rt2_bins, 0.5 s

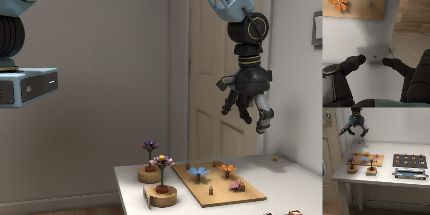R 785 10 121, 14 13 -98, -19 98 10, 42, tips 0 -41 166, 30 124 157, 0 25 160, -30 122 159. Camera 468 -882 329, 5 98 -17, 100 -6 0

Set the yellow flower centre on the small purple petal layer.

0 175 143 76 125 110 170 212 128 137 126 128 128 128 128 125 128 128 128 128
